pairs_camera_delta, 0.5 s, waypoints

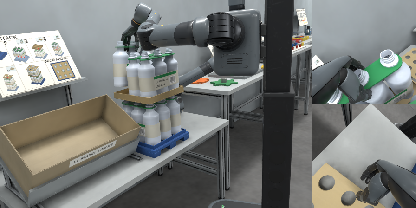R 120 48 1944, -46 59 67, 59 76 -27, 32, tips 17 23 124, 26 71 125, 6 71 125, -13 40 67. L -130 -305 1576, 2 96 28, 74 17 -65, 38, tips 17 -19 123, 26 -76 125, 6 -72 124, -15 -74 121. Base. Camera 669, -9 -96 -28

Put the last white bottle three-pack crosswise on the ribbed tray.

R: position x=+0 y=-1 z=+0 grip=-1 thumb thumb_x=+0 thumb_y=+0 thumb_z=+0 index index_x=+0 index_y=+0 index_z=+0 middle middle_x=+0 middle_y=+0 middle_z=+0 ring ring_x=+0 ring_y=+0 ring_z=-1 | L: position x=+1 y=+2 z=+1 rotation rx=+0.2 ry=+0.1 rz=+0.0 grip=-15 thumb thumb_x=+1 thumb_y=-12 thumb_z=-2 index index_x=-1 index_y=+10 index_z=-1 middle middle_x=+0 middle_y=+1 middle_z=-1 ring ring_x=+0 ring_y=+2 ring_z=+0 | base forward=+0 left=+0 turn_left=+0.0
